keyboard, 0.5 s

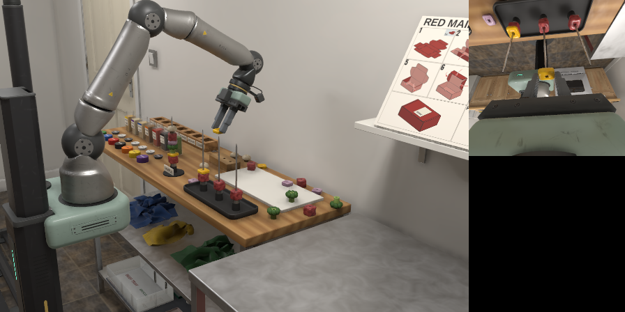R -44 404 1512, -43 85 -30, 57 0 -82, 33. Base. Camera 1532, 0 31 95, 100 0 0

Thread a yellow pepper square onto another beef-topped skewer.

> a1 f32 w1 x2
